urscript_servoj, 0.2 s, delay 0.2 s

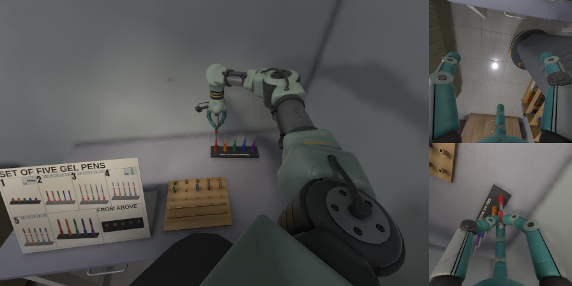R joints 95 56 -108 57 129 -96 74, 547 -534 182, 0 1 -100, 71 -71 0, 6, tips 0 -10 146, 10 6 146, -10 6 146. L joints 110 58 -82 126 -114 130 -66, 359 268 370, 0 1 -100, 0 -100 -1, 142, tips 0 82 147, 71 -41 147, -71 -41 147. Torso joints 377. Base. Head -45 42. Camera 85 -60 668, 52 -52 -67, -71 -71 0
servoj([1.6591, 0.9818, -1.8764, 1.0004, 2.2511, -1.6710, 1.2851]) # right
rq_move(244) # right
set_thumb([0.000, -0.010, 0.146]) # right
set_index([0.010, 0.006, 0.146]) # right
set_middle([-0.010, 0.006, 0.146]) # right
servoj([1.9265, 1.0195, -1.4325, 2.2008, -1.9842, 2.2776, -1.1578]) # left
rq_move(0) # left
set_thumb([0.000, 0.082, 0.147]) # left
set_index([0.071, -0.041, 0.147]) # left
set_middle([-0.071, -0.041, 0.147]) # left
set_torso([0.377])
set_base([0.000, 0.000, 0.0000])
set_head([-0.7828, 0.7342])

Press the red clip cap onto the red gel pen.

servoj([1.5837, 0.9687, -1.8619, 0.9753, 2.2182, -1.5949, 1.2424]) # right
rq_move(255) # right
set_thumb([0.000, 0.004, 0.138]) # right
set_index([-0.008, -0.004, 0.134]) # right
set_middle([0.008, -0.005, 0.134]) # right
